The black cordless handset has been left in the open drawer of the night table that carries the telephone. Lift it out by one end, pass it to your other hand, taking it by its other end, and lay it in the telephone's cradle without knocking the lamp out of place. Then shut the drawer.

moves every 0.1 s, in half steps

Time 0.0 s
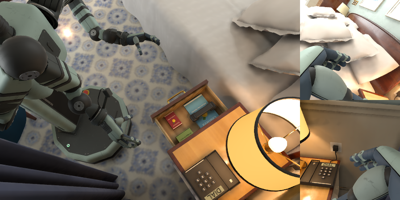C568 R473690298569570517528497404081t513490603i518589604m503590605r489590602e427596312 L483716399562502421421498438081t513510603i518411604m503411605r489410602e389695464

R498500499 L498498499
R500498500496496499500t500503501i500497501m500496500r500496500e505504494 L499504504506502500500t500497501i500503501m500504500r500504500
R506494505489492499500t500507501i500493501m500493500r500493500e511510488 L500512513515506502500t500493501i500507501m500507500r500507500
R512492507483486499500t500510501i500490501m500490500r500490500 L503518522525510505500t500490501i500510501m500510500r500510500
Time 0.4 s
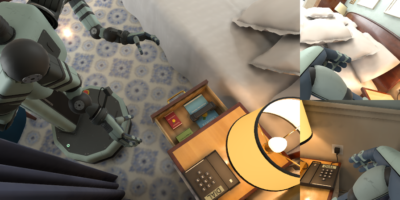C568 R474689299568571517531492405077t513494605i518583606m503585605r490585602e428597311 L483719400559509420420501440077t513506605i518417606m503416605r489415602e390693466

R517490509477480499500t500506500i500495500m500495500r500495500 L507524529531514507500t500494500i500505500m500505500r500505500
R520488511472476498500t500504500i500496500m500495500r500495500 L509528535538516507500t500496500i500504500m500505500r500505500
R521486514468472497500t500504500m500498500e511514515 L510530541542518508500t500496500m500502500r500503500
R524486516464470499500t500514501i500492501m500495500e513516509 L513526542546520507500t500486501i500508501m500505500r500503500
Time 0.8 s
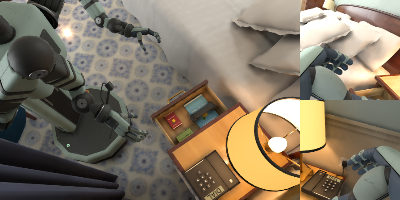C568 R478687301567573514546474415066t513500605i518578606m503579605r490579602e429599314 L485725408550531419414511451066t513500605i518422606m503421605r490421602e398680474

R526486515464470499500t500501500i500501500m500499500e507512510 L517524543549520508500t500499500i500499500m500501500
R525486513463468497500t500508500i500496500m500497500e509512501 L524518543549520508500t500492500i500504500m500503500
R523484514463468497500t500495499i500502499m500501500e508510493 L527510546548520506500t500506499i500498499m500499500
R522484512463470497500 L534502544548520506500
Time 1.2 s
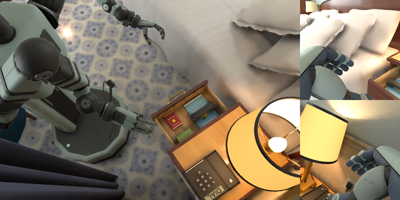C568 R484684305565576507565451442058t513506605i518575606m503577605r490578602e431601315 L490731420534565432406521473058t513494605i518425606m503423605r490422602e411662479

R521484513463470497500m500501500 L543492543547520504500m500499500
R521486512464468499500t500497500 L550482539547522504500
R518486511464468499500 L557474530547522502500t500501500
R516486510463470497500 L565466520546522500500
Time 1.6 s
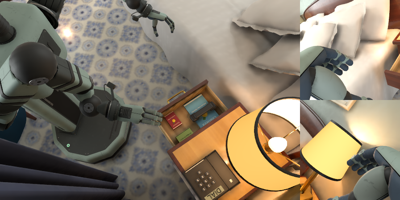C568 R489681308565576501574438474063t512502604i518577605m503577605r490578602e431600311 L502728428523586454403524497063t513499604i518423605m503423605r490422602e423646477

R513486509466472498500e477472465 L565462514544522499500
R511488507470474499500e465462467 L564462503539520498500
R508488506474478497500e463464476 L560464490533518498500
R506488506476480497500e469472487 L555466481531518499500
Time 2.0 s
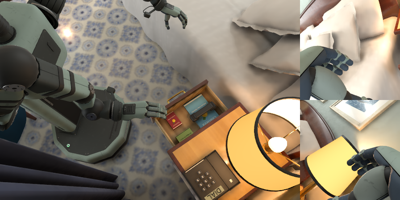C568 R492679309566575496575434501063t513502604i518577605m503577605r490578602e425593304 L516720429519595476404523518063t513499604i518423605m503423605r490422602e434636470

R506490506477480499500e476480503 L552466478529516498500
R506488506475480499500e486488517 L552466471526516496500
R507486508475478499500e498498513 L553468463526518496500
R509486508473476500500e506504494 L557468453525520494500
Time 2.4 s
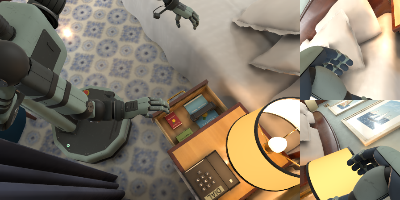C568 R494677310567574492573436525063t513502604i518577605m503577605r490578602e421590306 L528713423519598493408520535063t513499604i518423605m503423605r490422602e446626459

R509486503468474499500e508506470 L558466438527522494500
R507486502466470498500e506506467 L558466422527524492500
R505486503464468499500 L551470407525524492500
R505484503463468497500 L541476402523524493500
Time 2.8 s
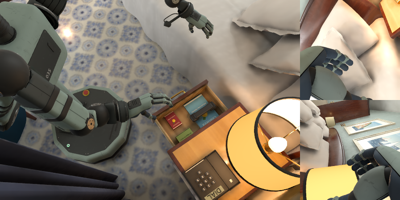C568 R497674311570571488563447556063t513502604i518577605m503577605r490578602e422591301 L541707406524597508417516554063t513499604i518423605m503423605r490422602e457621442

R505484503463468497500 L532480400520524492500
R504486501464468499500 L526484396519524492500
R501486498462468499500 L521488393517524493500
R498488494462470499500 L517490392516524491500e524512421
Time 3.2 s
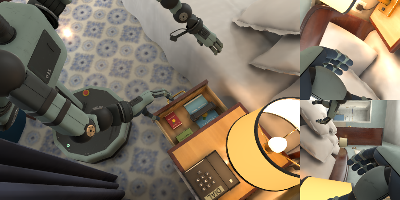C568 R498671311574566486546465582063t513502604i518577605m503577605r490578602e420590300 L547704384531594516429512570063t513499604i518423605m503423605r490422602e464620423

R496486495464470499500 L513492393514524491500
R497486497468472497500 L511494398513522494500
R496488495470474497500 L507496408511518495500
R494490495472478498500 L505496421508516493500
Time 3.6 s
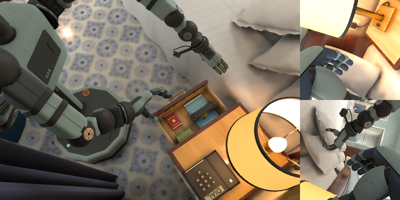C568 R498669310577562486529484594063t513502604i518577605m503577605r490578602e418588301 L550703365538591519440508580063t513499604i518423605m503423605r490422602e467622407

R496492495479484500500 L505496440507512496500
R495494497485488500500 L500498460505508496500
L499498482
L498498494500502500500
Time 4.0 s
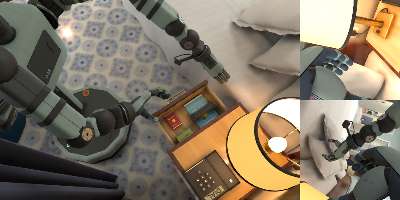C568 R497668309579560487520495598063t513502604i518577605m503577605r490578602e417587303 L551703356541589520446506584063t513499604i518423605m503423605r490422602e467624400

hold
hold
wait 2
L497498503
R496498501
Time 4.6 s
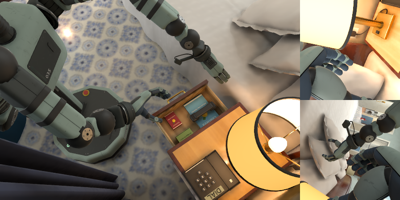C568 R497668309579560486521495598063t513502604i518577605m503577605r490578602e417587303 L551703356541589520446506584063t513499604i518423605m503423605r490422602e467624400

L496496501
hold
hold
hold
R498500501 L498502501
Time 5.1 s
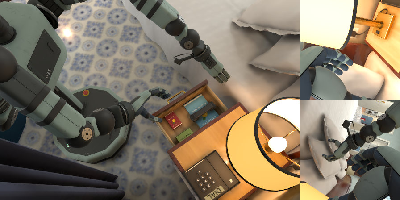C568 R497668309579560486521495598063t513502604i518577605m503577605r490578602e417587303 L551703356541589520446506584063t513499604i518423605m503423605r490422602e467624400

R498506501e504514501 L498508501e502516501
R498516501e504522501 L498516501e502524501
R498524499e504530501 L499524502e502532499
R498530499e504536499 L498530501e501536498
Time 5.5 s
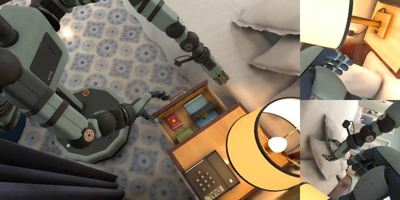C568 R497672309579560486521495598063t513502604i518577605m503577605r490578602e417591303 L551707356541589520446506584063t513499604i518423605m503423605r490422602e467628400

R498538501e504542499 L496538501e501544498
R498546501e507546496 L496544499e501548498
R498550501e509548495 L498548501e503552497
R498546501e508546498 L498544501e503550497
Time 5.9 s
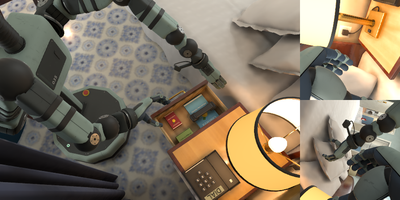C568 R497682309579560487521495598063t513502604i518577605m503577605r490578602e418600303 L551718356541589520446506584063t513499604i518423605m503423605r490422602e468637400

R498540501e504544499 L498538501e501546498
R496540501e504544499 L498540501e501548498
R496536501e502544499 L498538501e501546498
R498538499e504544499 L498538501e501546498
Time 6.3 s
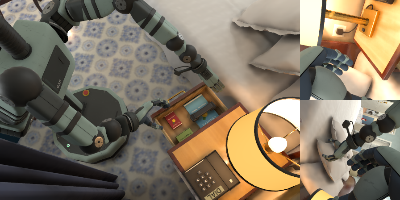C568 R497691309579560487521495598063t513502604i518577605m503577605r490578602e418609303 L551726356541589520446506584063t513499604i518423605m503423605r490422602e468646400

R499540498e506544498 L498538501e501546498
R498540501e504544499 L498540501e501546498
R498540501e504544499 L498540501e501548498
R498538501e504544499 L498538499e502546499
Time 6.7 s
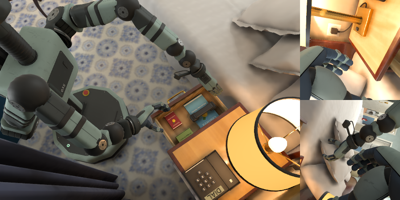C568 R497700309579560487521495598063t513502604i518577605m503577605r490578602e418618303 L551735356541589520446506584063t513499604i518423605m503423605r490422602e468655400

R498538501e504542499 L498538501e502544499
R498538501e504542499 L498536501e501544498
R498538501e502542499 L498536501e501544498
R498536499e502542499 L498536499e501544498
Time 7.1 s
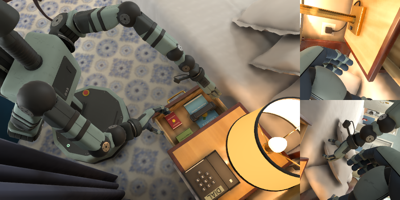C568 R497709309579560487521495598063t513502604i518577605m503577605r490578602e418627303 L551744356541589520446506584063t513499604i518423605m503423605r490422602e468664400

R498536501e502542499 L498536501e501544498
R498540501e504544499 L498540501e501546498
R498540501e504544499 L498540501e501546498
R498542499e506544498 L498542501e501546498
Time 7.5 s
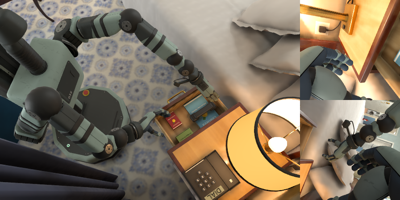C568 R497716309579560487521495598063t513502604i518577605m503577605r490578602e418635303 L551752356541589520446506584063t513499604i518423605m503423605r490422602e468673400

R498538501e504542499 L498538501e502544499
R498536501e502540499 L498536501e502542499
R498536501e504542499 L498536501e501542498
R498536501e502542499 L498536501e501542498
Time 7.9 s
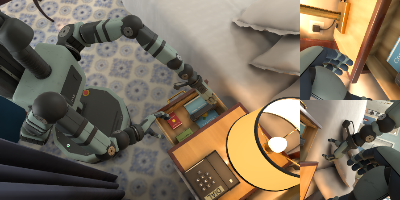C568 R497726309579560487521495598063t513502604i518577605m503577605r490578602e419644303 L551761356541589520446506584063t513499604i518423605m503423605r490422602e468681400

R498540501e504544499 L498538501e501544498
R498538501e502544499 L498538501e502544499
R498538499e502542499 L498538499e502544499
R498540499e504544499 L498538501e502544499
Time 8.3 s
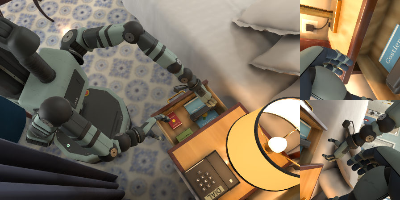C568 R497735309579560486521495598063t513502604i518577605m503577605r490578602e418652303 L551770356541589520446506584063t513499604i518423605m503423605r490422602e468690400

R498540501e504544499 L498538501e501544498
R498540501e504544499 L498540501e501546498
R498536501e502542499 L498536501e501544498
R498532501e498540501 L498532501e500540500
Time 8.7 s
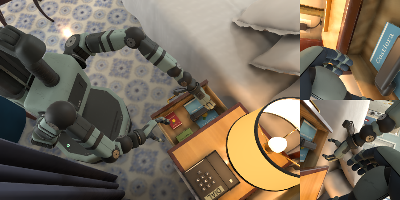C568 R497743309579560487521495598063t513502604i518577605m503577605r490578602e418661303 L551779356541589520446506584063t513499604i518423605m503423605r490422602e468699400

R498524501e496534501 L498524501e498534501
R498516501e498524501 L498516501e500526500
Re502512499 L498506501
hold
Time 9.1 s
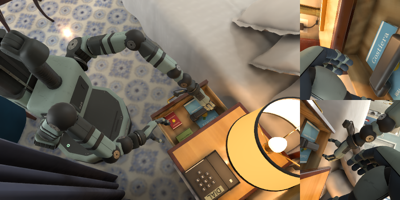C568 R497746309579560486521495598063t513502604i518577605m503577605r490578602e417666303 L551781356541589520446506584063t513499604i518423605m503423605r490422602e467703400

hold
hold
hold
L500502500
L506516498
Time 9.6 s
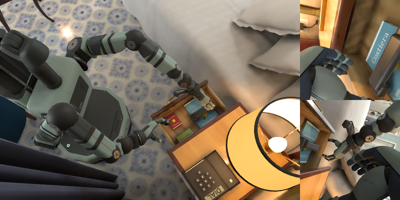C568 R497746309579560486521495598063t513502604i518577605m503577605r490578602e417666303 L551782356541589520446506584063t513499604i518423605m503423605r490422602e467703400

L516532499
L525548501
L530558501
L528560502
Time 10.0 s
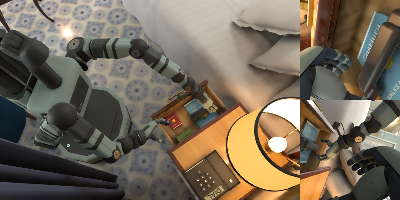C568 R497746309579560486521495598063t513502604i518577605m503577605r490578602e417666303 L557793356541589520446506584063t513499604i518423605m503423605r490422602e470715397

L525554507
R498500501 L519542509
L513532509
L506516505
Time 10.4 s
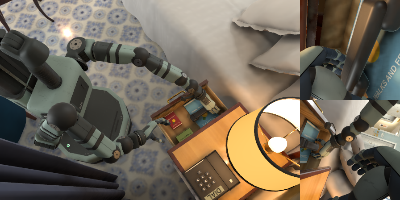C568 R497746309579560486521495598063t513502604i518577605m503577605r490578602e417666303 L561802357541589520446506584063t512499604i518423605m503423605r490422602e470728394

L501504502
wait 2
Lt500497500i500503500m500502500r500502500
Lt500494500i500506500m500505500r500505500
Lr500505500
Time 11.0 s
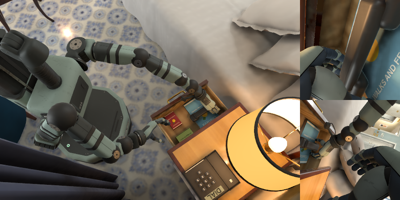C568 R497746309579560486521495598063t513502604i518577605m503577605r490578602e417666303 L561802357541589520446506584060t512498604i518426605m503425605r490424602e470729394

L498498501499500498500t501494500i500506500m500505500r500505500
Lt501494500i500505500m500505500r500505500
Lt501494500i500505500m500505500r500505500
Lt501495500i500505500m500505500r500505500
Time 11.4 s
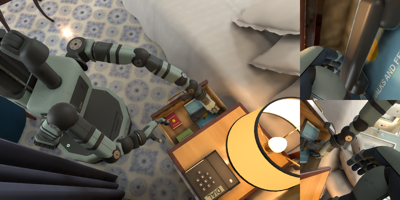C568 R497746309579560486521495598063t513502604i518577605m503577605r490578602e417666303 L561802357541589520446506584047t512492604i518433605m504431605r490431602e470729394

Lt501495500i500505500m500505500r500505500
Lt501495500i500505500m500505500r500505500
Lt501500500i500499500m500505500r500505500
Lt501499500i500501500m500501500r500501500
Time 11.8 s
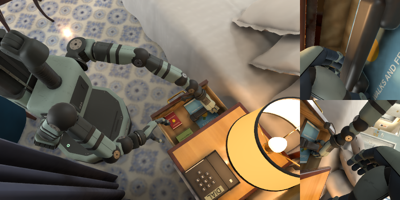C568 R497746309579560486521495598063t513502604i518577605m503577605r490578602e417666303 L561802357541589520446506584041t512490604i518436605m504436606r490436602e470729394

Lt501486499i500507499m500503499r500502500
Lt502472494i500515497m500506498r500503499
Lt503464489i499518495m500509497r500505499
L498500501t503465490i499518495
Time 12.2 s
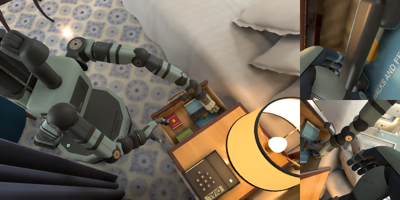C568 R497746309579560486521495598063t513502604i518577605m503577605r490578602e417666303 L561802357541589520446506584038t512488604i518437605m503436605r489436602e470729394

Lt504465489i499520495m500511497
hold
Lt503465489
hold
L498496501
L497480503
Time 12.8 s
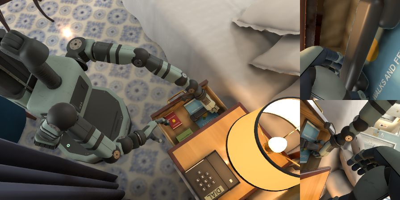C568 R497746309579560486521495598063t513502604i518577605m503577605r490578602e417666303 L561802357541589520446506584038t512487604i517437605m503437605r489436602e470729394

L495458506
L494432508
L490416509
L488400510
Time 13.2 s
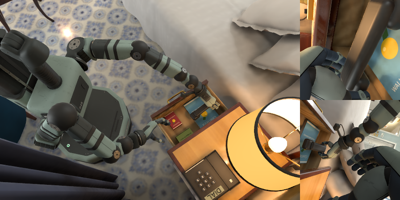C568 R497746309579560486521495598063t513502604i518577605m503577605r490578602e417666303 L560789359542589520446506584038t512488604i517437605m503437605r489436602e470716397

L488394510500502500500
L482396495501510498500
L474406477501520498500e482444516
R501498510 L468432458501528496500
